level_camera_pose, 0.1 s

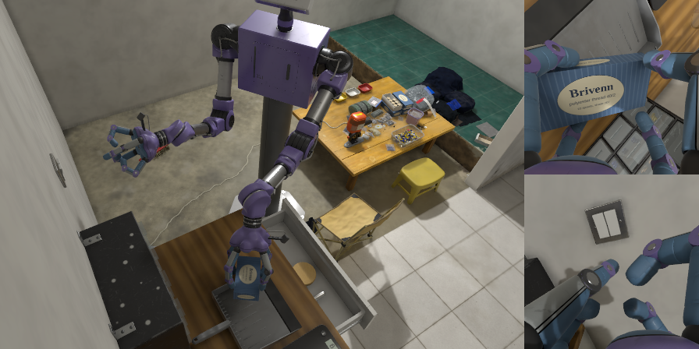R -484 993 925, -79 -10 -60, -37 86 34, 14, tips 0 0 179, 34 0 132, 0 34 132, -34 0 132. L 13 1175 574, -5 79 -61, 69 -42 -60, 113, tips 0 65 179, 67 1 179, -1 -67 179, -66 0 179. Camera 1443, 4 75 66, 100 -5 0
R379748481421490440463586534014t500500500i500500500m500500500r500500500 L503794393495579439569458440113t500500500i500500500m500500500r500500500

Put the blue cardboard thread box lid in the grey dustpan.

R379748481421490440463586534015t500499500m500499500 L509794384493573432567453443098i489493499m506511498
